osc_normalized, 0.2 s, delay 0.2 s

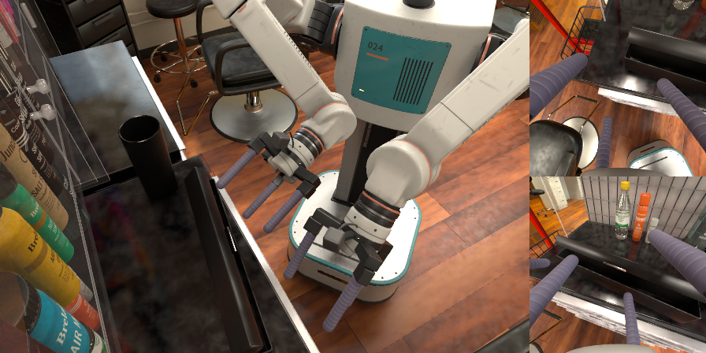R 604 -152 158, 90 -32 -30, 0 -69 72, 116. L 692 33 131, 67 -19 -72, -22 -97 6, 116. Camera 939 68 707, -58 -31 -76, -45 89 -2

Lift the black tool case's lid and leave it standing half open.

[-0.023, 0.028, 0.012, 0.000, 0.000, 0.000, -1.00, 0.000, 0.000, 0.000, 0.000, 0.000, 0.000, -1.00]
